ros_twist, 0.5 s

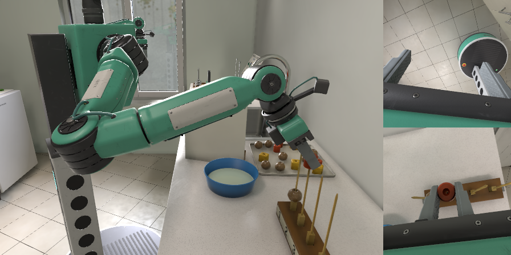R 275 -787 1130, 47 -34 -82, -58 -81 0, 24. L 442 515 1217, 0 0 -100, 0 -100 0, 110. Base. Camera -229 -1082 1409, 51 78 -36, 84 -55 -1

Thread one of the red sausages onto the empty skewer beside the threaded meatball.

right_twist: {linear: {x: 0.001, y: -0.002, z: -0.022}, angular: {x: 0.00, y: 0.01, z: 0.00}}
right_gripper: {position: 0.023}
left_twist: {linear: {x: 0.000, y: 0.000, z: 0.000}, angular: {x: 0.00, y: 0.00, z: 0.00}}
left_gripper: {position: 0.110}
cmd_vel: {linear: {x: 0.000, y: 0.000}, angular: {z: 0.000}}
